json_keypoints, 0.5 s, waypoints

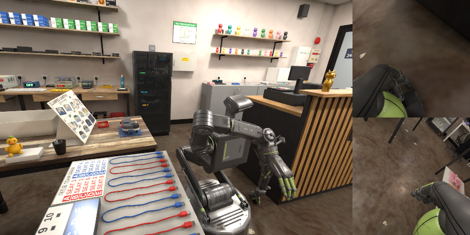R 423 -44 745, 0 0 -100, 100 0 0, 96, tips 15 -12 123, 21 106 124, 4 106 125, -13 107 122, -28 104 102. L -25 518 29, 17 23 -96, 98 -15 14, 40, tips 15 -9 124, 15 -84 125, 6 -44 74, -10 -40 66, -21 -39 60. Base. Camera 772 -706 1244, -86 39 -32, 40 92 4
{"right": {"points": [422.4, -44.1, 865.5, 364.5, -44.3, 745.4, 480.5, -44.3, 745.5], "thumb": [15.0, -12.1, 123.1], "index": [21.1, 105.6, 124.2], "middle": [4.0, 106.3, 125.3], "ring": [-12.5, 106.7, 121.6], "little": [-28.2, 104.4, 102.2]}, "left": {"points": [-45.8, 490.9, 143.5, 4.0, 513.8, 32.7, -54.3, 522.7, 24.3], "thumb": [15.1, -9.4, 124.1], "index": [15.1, -84.3, 125.3], "middle": [6.1, -43.7, 74.2], "ring": [-10.0, -40.4, 66.4], "little": [-21.4, -39.2, 60.1]}, "base": [0.0, 0.0, 0.000]}

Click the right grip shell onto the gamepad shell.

{"right": {"points": [422.5, -44.0, 865.4, 364.5, -44.2, 745.4, 480.5, -44.3, 745.5]}, "left": {"points": [-46.0, 491.0, 143.8, -5.6, 515.4, 31.6, -45.1, 521.5, 26.0], "thumb": [15.6, -20.7, 124.3], "index": [15.1, -71.2, 125.3], "middle": [6.1, -43.7, 74.3], "ring": [-10.0, -40.4, 66.5], "little": [-21.5, -38.6, 59.6]}, "base": [-0.1, 0.0, 0.000]}
